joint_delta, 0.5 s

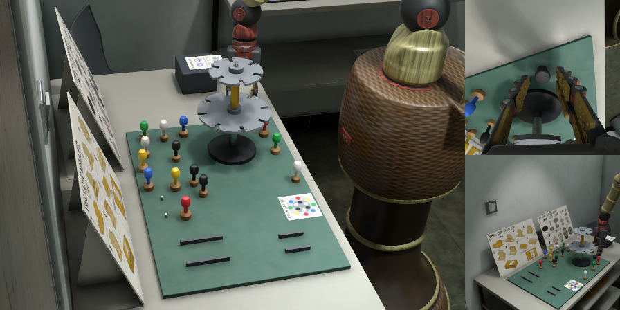R joints 24 9 49 96 26 29 -116, 475 -133 69, 7 20 -98, -94 35 1, 47. Torso joints 260. Base. Camera 1054 1434 1146, -27 -76 -60, -95 31 4

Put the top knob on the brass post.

R496520515484516483482478 B500500500
